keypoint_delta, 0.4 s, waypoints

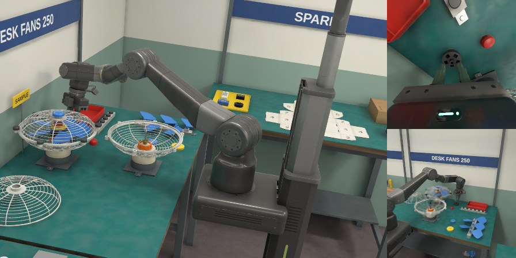R -418 799 1818, -13 98 -16, 78 0 -63, 29. Base. Camera 865, 4 39 92, 99 -12 0

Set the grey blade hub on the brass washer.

R495533493501500502501500502 B500500500
